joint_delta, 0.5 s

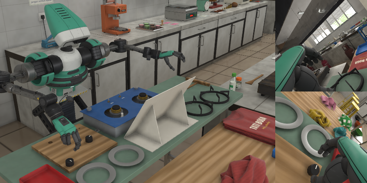R joints 127 71 -118 86 90 -50 14, 612 -422 106, 0 0 -100, 100 5 0, 54, tips 15 12 124, 24 81 125, 6 82 125, -10 40 66, -21 39 60. L joints 118 103 -103 122 14 -48 77, 546 512 226, 63 32 -71, -63 -32 -71, 73, tips 15 -3 125, 21 -91 126, 4 -91 125, -12 -91 122, -27 -91 108. Torso joints 188. Base. Camera 1606 -1120 872, -60 69 -40, 76 65 0

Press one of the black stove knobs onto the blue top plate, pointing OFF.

R500500500501498500502501t500500500i500500500r500500500l500500500 L500501500500500501500499t500500500i500500500m500500500r500500500l500498499 B510472499
